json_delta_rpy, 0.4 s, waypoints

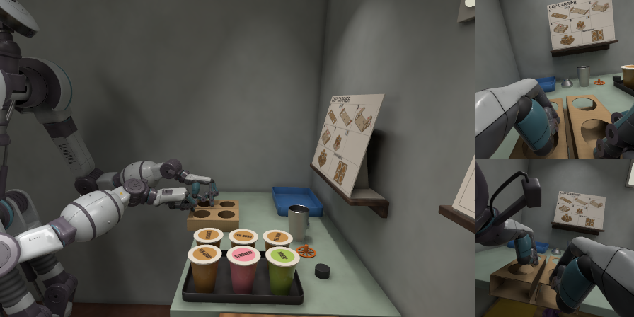R 636 94 871, 52 38 -77, 85 -17 49, 0, tips 30 55 100, 26 60 154, 8 54 93. L 719 168 868, 37 -38 -85, -93 -21 -32, 0, tips 30 -53 100, 26 -59 153, 8 -55 93. Base. Camera 764 -991 1335, 6 97 -22, 100 -6 2

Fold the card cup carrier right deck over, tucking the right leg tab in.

{"right": {"position": {"x": 2.0, "y": 2.7, "z": -8.9}, "rotation": {"roll": -0.1, "pitch": 0.2, "yaw": 0.0}, "thumb": {"thumb_x": 0.6, "thumb_y": -0.3, "thumb_z": 0.1}, "index": {"index_x": 0.0, "index_y": -2.0, "index_z": -1.0}, "middle": {"middle_x": -0.1, "middle_y": -0.2, "middle_z": 0.4}}, "left": {"position": {"x": -0.3, "y": -0.9, "z": -15.1}, "rotation": {"roll": 0.2, "pitch": 1.3, "yaw": 0.0}, "thumb": {"thumb_x": 0.7, "thumb_y": -1.2, "thumb_z": -0.1}, "index": {"index_x": -1.0, "index_y": -2.1, "index_z": 0.0}, "middle": {"middle_x": 0.0, "middle_y": 0.0, "middle_z": -0.1}}}
